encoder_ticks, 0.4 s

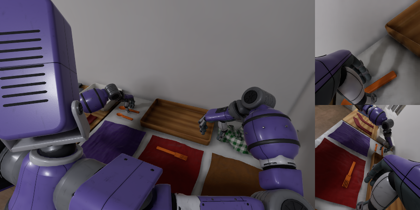R joints 97 69 -46 94 114 -91 -54, 475 -308 973, 0 0 -100, 17 99 0, 45, tips 15 17 124, 21 76 126, 4 77 125, -12 77 122. L joints 88 38 -56 82 39 -65 39, 669 212 801, 3 1 -100, -100 -1 -3, 30, tips 15 -24 124, 21 -69 125, 4 -69 125, -13 -70 122. Torso joints 343. Base. Camera -10 -309 1468, 71 34 -61, 41 -91 -3
3154,2835,1526,3113,3342,1017,1430,45,15,17,124,21,76,126,4,77,125,-12,77,122,3055,2480,1407,2977,2493,1307,2489,30,15,-24,124,21,-69,125,4,-69,125,-13,-70,122,343,0,0,2048

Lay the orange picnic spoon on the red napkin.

3155,2834,1526,3112,3342,1017,1429,45,15,16,125,21,77,126,4,77,125,-12,78,122,3048,2478,1406,2971,2487,1317,2489,30,15,-24,124,21,-69,125,4,-69,125,-13,-70,122,343,0,0,2048
